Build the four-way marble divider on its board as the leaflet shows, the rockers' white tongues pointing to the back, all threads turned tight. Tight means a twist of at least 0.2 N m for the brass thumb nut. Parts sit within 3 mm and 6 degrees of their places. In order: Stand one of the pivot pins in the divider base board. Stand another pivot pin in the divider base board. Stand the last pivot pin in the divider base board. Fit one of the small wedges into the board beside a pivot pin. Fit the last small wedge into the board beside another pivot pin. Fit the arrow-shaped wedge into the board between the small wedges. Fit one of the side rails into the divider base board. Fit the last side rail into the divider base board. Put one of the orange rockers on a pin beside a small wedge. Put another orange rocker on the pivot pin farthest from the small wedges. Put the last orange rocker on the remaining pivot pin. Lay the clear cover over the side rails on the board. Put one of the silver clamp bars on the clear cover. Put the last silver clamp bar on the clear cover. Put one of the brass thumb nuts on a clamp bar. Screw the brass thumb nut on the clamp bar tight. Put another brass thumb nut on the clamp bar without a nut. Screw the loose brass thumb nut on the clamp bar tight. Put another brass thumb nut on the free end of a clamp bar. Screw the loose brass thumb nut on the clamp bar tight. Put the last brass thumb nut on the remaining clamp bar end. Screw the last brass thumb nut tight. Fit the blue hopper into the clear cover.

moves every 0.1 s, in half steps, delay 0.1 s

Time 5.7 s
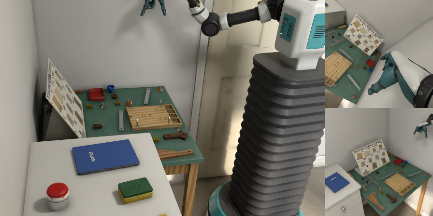C529 R496619713500600500405499470072t515488623i515605624m506543576r490540570l478538563e571630719

Rl500501497 B501497508
Rr500500499l500501499 B503495517
R500496500501500498500 B505492526
B507489534
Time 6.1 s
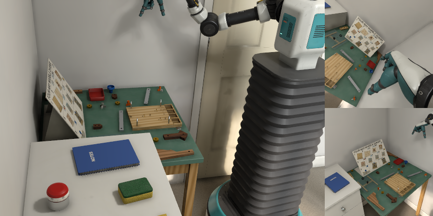C529 R494618708499600499406499467072t515488623i515605624m506544575r490541566l479539560e569630718

B508486542
R501498498 B509485549
B511483557
B513480564
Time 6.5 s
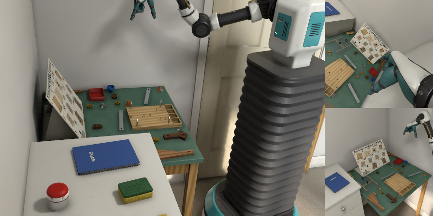C529 R483619691501600500411500455072t515488623i515605624m506544575r490541566l479539560e557629710

B513478569
B514477575
R502496501 B516476579
B516475581
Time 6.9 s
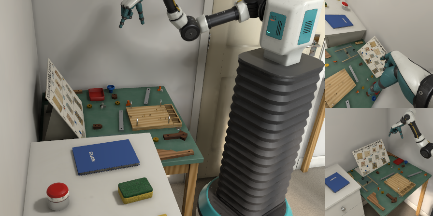C529 R471618661501600500422500438072t515488623i515606624m506544575r490541566l479539560e541629695

B517474584
B517474586
B518474588
B517474588
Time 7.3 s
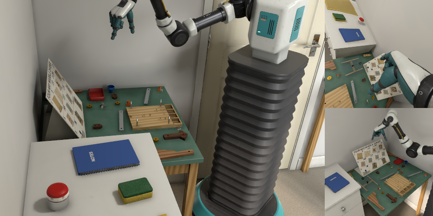C529 R465618622501600500439500421072t515488623i515606624m506544575r490541566l479539560e525629672

B517474586
B517474584
B516475581
B515476577
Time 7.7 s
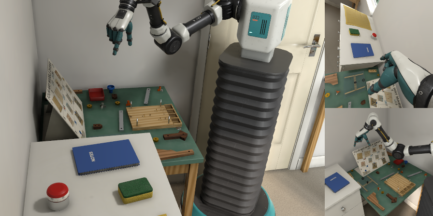C529 R469618583501600500460500408072t515488623i515606624m506544575r490541566l479539560e515629646

B514477573
B513479567
B512481562
B511484554
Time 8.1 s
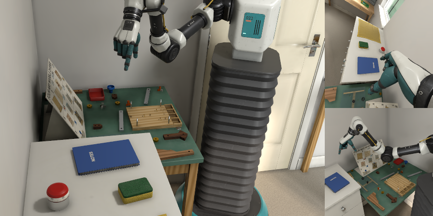C529 R480618552500600500480500402072t515488623i515606624m506544575r490541566l479539560e511629622

B509486547
B507488540
B506490532
B504492523
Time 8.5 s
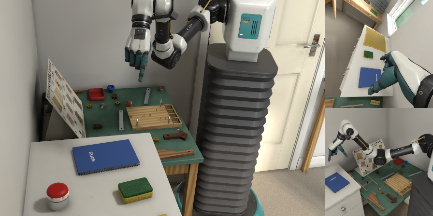C529 R490618533500600500493500400072t515488623i515606624m506544575r490541566l479539560e512629606

B502495513
hold
hold
hold
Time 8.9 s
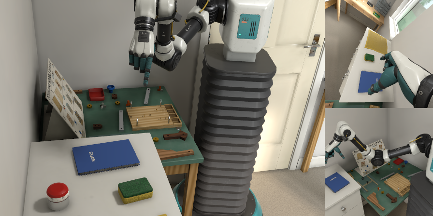C529 R492618529500600500496500400072t515488623i515606624m506544575r490541566l479539560e512629601

hold
hold
hold
hold
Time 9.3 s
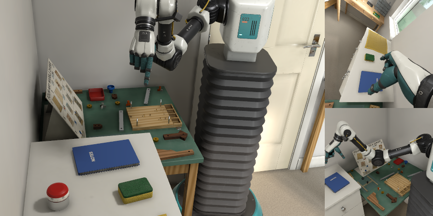C529 R493618529500600500496500400072t515488623i515606624m506544575r490541566l479539560e512629601

hold
hold
R503498503
R503504503e497508501
R502518501e496520501
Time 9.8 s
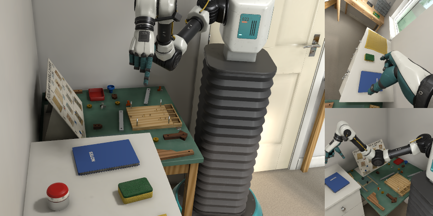C529 R493618529500600500496500400072t515488623i515606624m506544575r490541566l479539560e512629601

R502534501e496536501
R502546501e495548503
R503556503e494556506
R503552503e494554504
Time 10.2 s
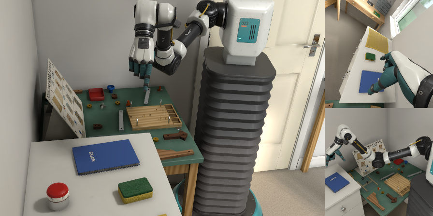C529 R493625529500600500496500400072t515488623i515606624m506544575r490541566l479539560e512636601

R503542503e494548500
R504538501500500500500e494546498
R504542501e494546498
R504540501e494546500
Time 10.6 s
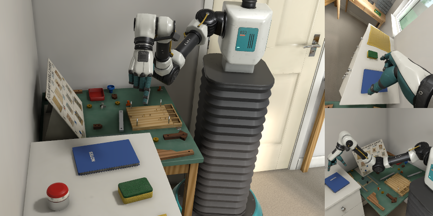C529 R493636529500600500496501400072t515488623i515606624m506544575r490541566l479539560e512646602

R503536503e492544499
R501536503e492544499
R501538503e492546499
R501538503e492546499
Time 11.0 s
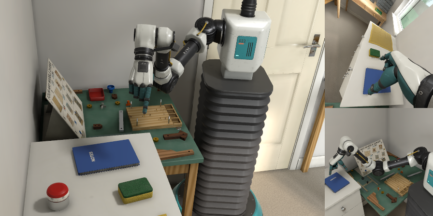C529 R493645529500600501496501400072t515488623i515606624m506544575r490541566l479539560e511656601

R503532503e490542497
R503518505e492532493
hold
hold
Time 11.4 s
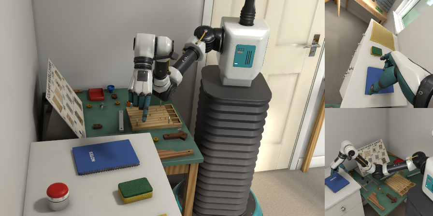C529 R493652529500600501496501400072t515488623i515606624m506544575r490541566l479539560e510664600

hold
hold
hold
R497502503499498502500t500501500i500499500
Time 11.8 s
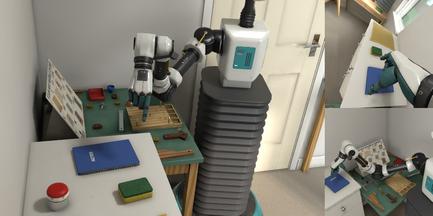C529 R493651529500600500496500400072t515488623i515606624m506544575r490541566l479539560e510664600

R477510513499494504500t500512501i500489501
R449522528499488508500t500512501i500488501
R421534544500480513500t500515501i500485501
R404540551499476516500t500513500i500486500
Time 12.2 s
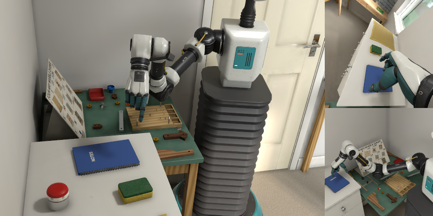C529 R488654531498600500500500400057t515497624i515596625m506544575r490541566l479539560e505665604

R396542554496474518500t500513500i500487500
R397544553496474518500t500513500i500488500
R398544555496474518500t500512500i500488500
R399544553495476515500t500510500i500488500
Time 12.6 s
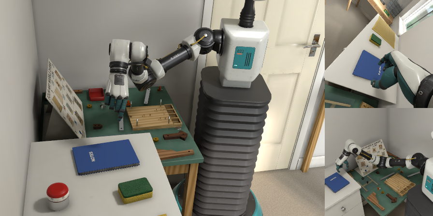C529 R467663541486599498518500402033t515513624i515579625m506544575r490541566l479539560e487663626

R399546553494476517500t500509500i500489500
R399554551493476516500t500509500i500496500
R404564549493474516500t500505500i500495500
R410572544491474516500t500504500
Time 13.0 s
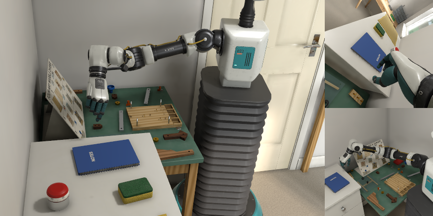C529 R446673551475597491535500406015t515525625i516566625m506544574r490541566l479539560e476650648

R416580540491474516500t500503499i500496499
R420586539491476516500t501516495i502485495m500500497r500500498l500500498
R442602530492478512500t500505499i500495499m500500499r500500499l500500499
R463612522494482511500t501511497i501490497m500500498r500500498l500500498
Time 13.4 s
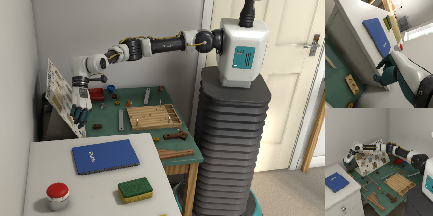C529 R427689559468593481550499414004t515533623i516560624m506544574r490541566l479539560e474645653

R488612511t499492503i498508503m500500502r500500501l500500501
R500596506t499493502
R506576502
R506554502
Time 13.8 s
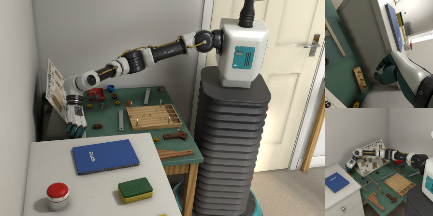C529 R422711561466591476557499418003t515533624i516560625m506544574r490540566l479539559e478658649

R506528502i500502500
hold
R503496503i500501500
hold
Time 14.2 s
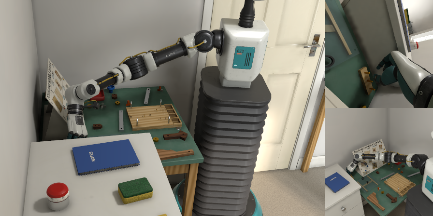C529 R422719561466591476557500418008t515530624i515563625m506544575r490540566l479539560e480663646

hold
R498518506
R495538509
R498546508
R501534503
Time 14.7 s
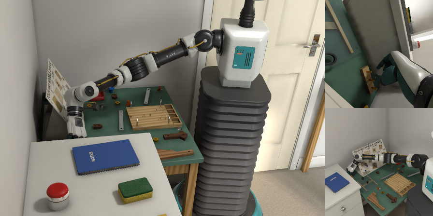C529 R421723562466591476557500418008t515530624i515563625m506544575r490540566l479539560e481665643

R506518502
hold
R504496506
hold
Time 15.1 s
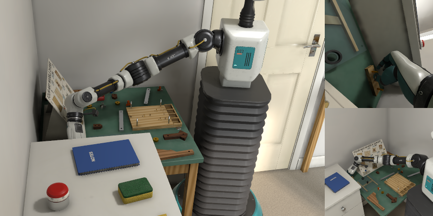C529 R421728562466591476557500418008t515530624i515563625m506544575r490540566l479539560e483667640

hold
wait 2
R507492504
R508490507
R506490506
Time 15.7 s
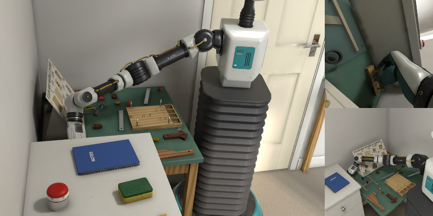C529 R421728562466591476557500418008t515530624i515563625m506544575r490540566l479539560e483667640

hold
hold
hold
R504498499t500505500i500495500
R504500499
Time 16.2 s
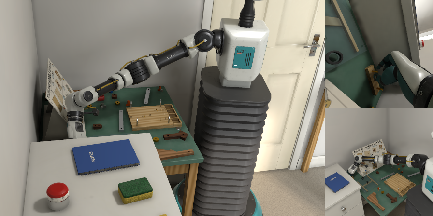C529 R421728562465591476557500418008t515530624i515563625m506544575r490540566l479539560e483666642

Ri500495500
Rt500504500i500495500
Rt500504500i501495500
Rt500504500i501494500
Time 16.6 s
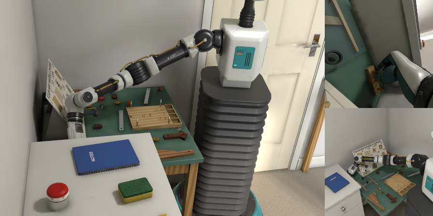C529 R421728562466591476557500418000t515536624i516557626m506544575r490540566l479539560e483667641

Rt500501500i500497500
Rt501504499i501495498m500500498r500500499l500500499
Rt501504498i501495497m500500497r500500497l500500497
Rt501508498i501494498m500500497
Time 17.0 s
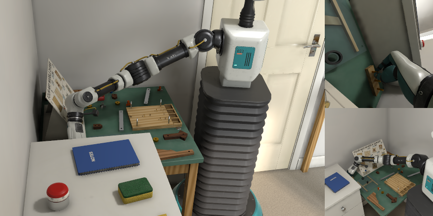C529 R421728562465591476557500418000t515536625i516554626m506544574r490540566l479539559e483667641

Rm500500497r500500497l501500497
Rm500500497r500501498l501501498
Rt501506499i501493498r500501498
R504476501
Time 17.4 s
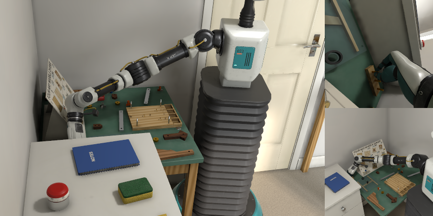C529 R421728562466591476557500418000t515538625i516554626m506544570r490541562l479539556e483667641

R504440501
R511414510499490502500
R529412522499472502500
R546434534500452500500
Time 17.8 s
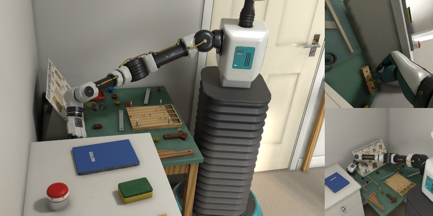C529 R421719562465590475559500419000t515538625i516554626m506544569r490541561l479540555e480663646

R554462541501440498500
R560484543501434498500
R560494543499432497500
R557496539498436499500
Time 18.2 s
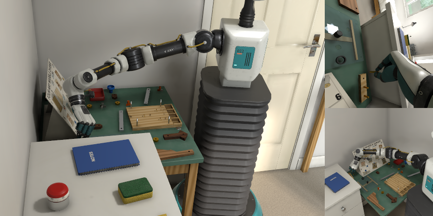C529 R431711568476591465584501446000t515538625i516554626m506544569r490541561l479540555e476654651

R550496535501446498500
R538496527501462498500
R521496513501480498500
hold
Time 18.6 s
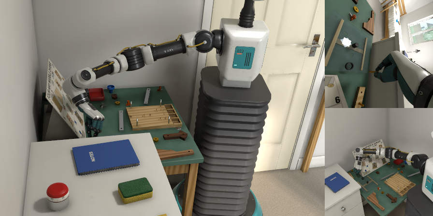C529 R440711574491591458598500479000t515538625i516554626m506544569r490541561l479540555e477654650

hold
hold
hold
R505496504 B500500499
B496503492
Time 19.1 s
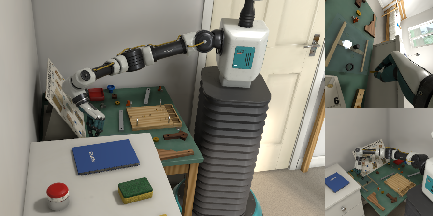C529 R441711574493591458598500483000t515538625i516554626m506544569r490541561l479540555e477655649

B490509480
B484516465
B478521451
B473526439
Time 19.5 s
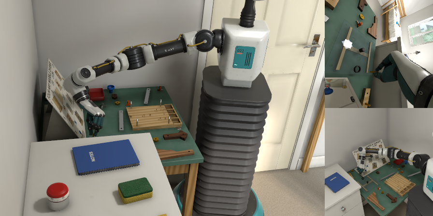C529 R439712586491591459597499477000t515538625i516554626m506544569r490541561l479540555e479655660

B469531430
B467533426
B466534423
B467533426
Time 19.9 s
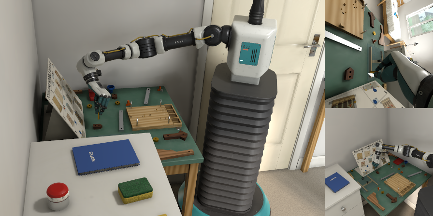C529 R440711631483591461591500459000t515538625i516554626m506544569r490541561l479540555e494655695

B470531430
B474526439
B478521450
B483515464
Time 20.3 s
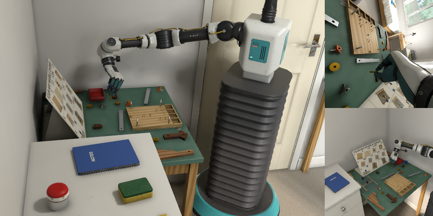C529 R451710676475590465581500442000t515538625i516554626m506544569r490541561l479540555e515655727

B490509479
hold
hold
hold
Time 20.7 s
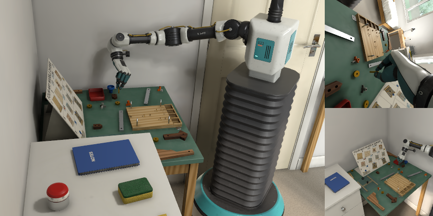C529 R457711691473590467577500436000t515538625i516554626m506544569r490541561l479540555e524655737

hold
hold
hold
hold
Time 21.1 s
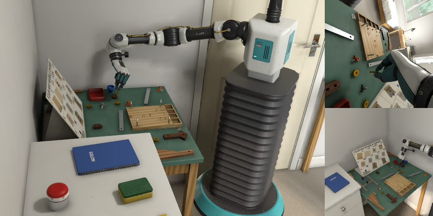C529 R456711690473591467577500436000t515538625i516554626m506544569r490541561l479540555e524655737

hold
hold
hold
hold
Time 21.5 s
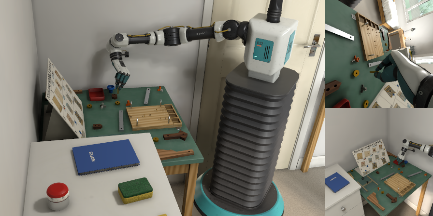C529 R456711690473591467577500436000t515538625i516554626m506544569r490541561l479540555e524655737

R504496495500506500500
R502496488503512499500
R498496480503518499500
R492494472503526497500
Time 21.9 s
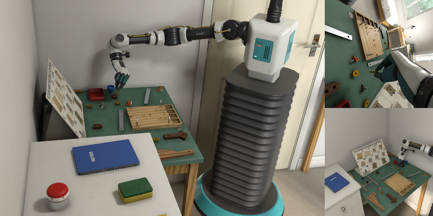C529 R455711689472591470573500432000t515538625i516554626m506544569r490541561l479540555e524655738

R481494454504546495500
R473496434507564492500
R465496419508578488500
R463494412504586487500
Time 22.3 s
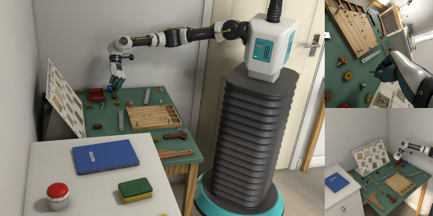C529 R451711679469594483547500412000t515538625i516554626m506544569r490541561l479540555e525657738

R475494410502588486500
R491496417502584488500
R519494441499576489500
R543492470499566491500
